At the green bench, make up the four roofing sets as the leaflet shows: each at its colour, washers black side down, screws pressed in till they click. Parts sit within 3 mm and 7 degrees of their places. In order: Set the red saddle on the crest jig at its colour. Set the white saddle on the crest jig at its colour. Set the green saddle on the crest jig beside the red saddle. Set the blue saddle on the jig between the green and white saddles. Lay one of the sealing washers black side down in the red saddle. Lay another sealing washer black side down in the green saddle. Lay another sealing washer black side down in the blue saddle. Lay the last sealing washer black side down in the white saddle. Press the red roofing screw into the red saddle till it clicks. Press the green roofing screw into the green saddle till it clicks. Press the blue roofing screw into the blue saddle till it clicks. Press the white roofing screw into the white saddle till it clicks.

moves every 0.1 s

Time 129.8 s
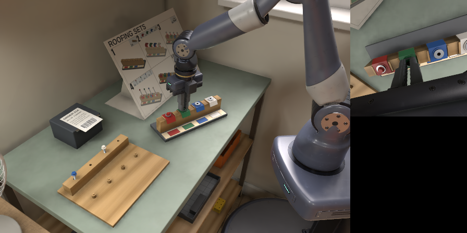C538 R513653457499600504583499555009e574542429

R501506500
R501498500
R501496500
hold
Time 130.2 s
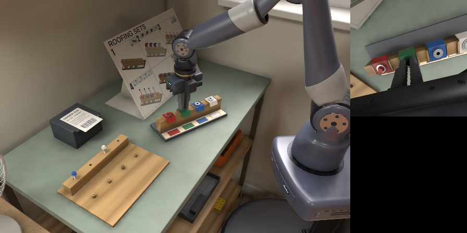C538 R513653457500600503583498555009e575542429

R500498500
hold
hold
R501501500
R500503500500500500510
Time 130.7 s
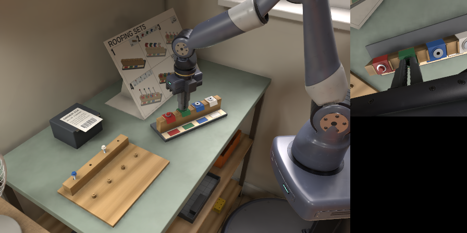C538 R513653457500600503583498555009e575542429

R500502500
hold
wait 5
R501500500
hold
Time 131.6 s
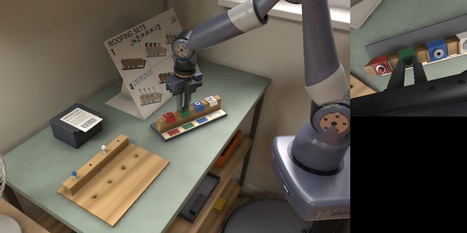C538 R513653457500600503583498555019e574542429

R501500500
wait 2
R498487498500496501500
R494475494501492501500
R485476484502487501500
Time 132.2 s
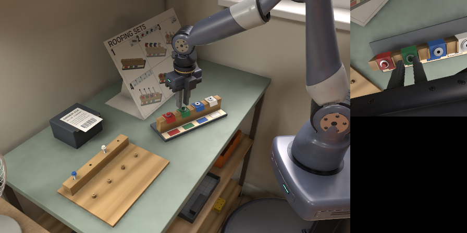C538 R512649456499600503581499558019e577541428

R475484475502484502500
R469492471501483502500
R468497470501483502500
R468500470501483502500
